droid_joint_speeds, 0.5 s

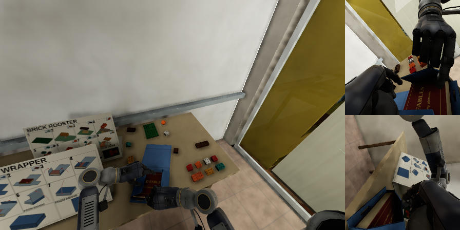R joints -11 -19 -11 117 50 -60 -111, 315 50 844, 60 38 -71, -33 92 22, 49, tips 17 3 124, 15 91 125, 6 43 74, -10 40 66, -21 39 59. L joints -19 0 36 105 63 -96 -75, 382 103 853, 14 -42 -90, -30 85 -44, 48, tips 18 -3 124, 15 -90 125, 6 -44 74, -10 -40 66, -21 -39 60. Torso joints 569. Base. Camera 117 -6 1444, 79 -6 -61, -7 -100 0

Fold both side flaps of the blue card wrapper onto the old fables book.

[0.03, -0.13, -0.50, -0.12, -0.93, 0.68, 0.35, 0.51, 0.000, 0.000, 0.000, 0.000, 0.000, 0.000, 0.000, 0.000, 0.000, 0.000, 0.000, 0.000, 0.000, 0.000, 0.000, -0.04, -0.07, -0.06, -0.12, 0.06, 0.18, -0.12, 0.52, -0.001, -0.001, 0.002, 0.000, 0.000, 0.000, 0.000, 0.000, 0.000, 0.000, 0.000, 0.000, 0.000, 0.000, 0.000, 0.000, 0.000, 0.000, 0.000]
